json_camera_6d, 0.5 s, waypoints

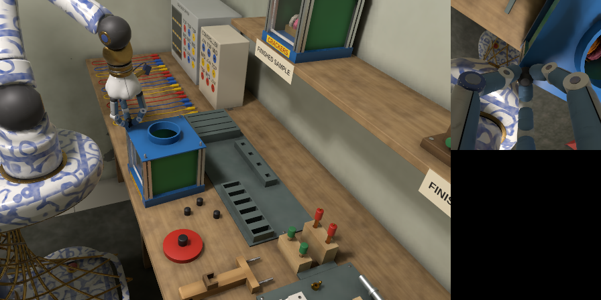R -265 -83 1030, -4 75 66, 46 60 -65, 12, tips 0 -14 146, 12 6 146, -12 7 146. Base. Camera 737, 7 -81 -59
{"arm": {"position": [-0.265, -0.083, 1.030], "rotation": [0.886, -0.281, 0.370, 0.462, 0.603, -0.650], "gripper": 0.012, "thumb": [0.000, -0.014, 0.146], "index": [0.012, 0.006, 0.146], "middle": [-0.012, 0.007, 0.146]}, "base": [0.000, 0.000, 0.000]}

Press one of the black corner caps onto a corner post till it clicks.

{"arm": {"position": [-0.265, -0.080, 1.033], "rotation": [0.886, -0.281, 0.370, 0.462, 0.603, -0.650], "gripper": 0.018, "thumb": [0.000, -0.018, 0.146], "index": [0.015, 0.008, 0.146], "middle": [-0.015, 0.009, 0.146]}, "base": [0.000, 0.000, 0.000]}
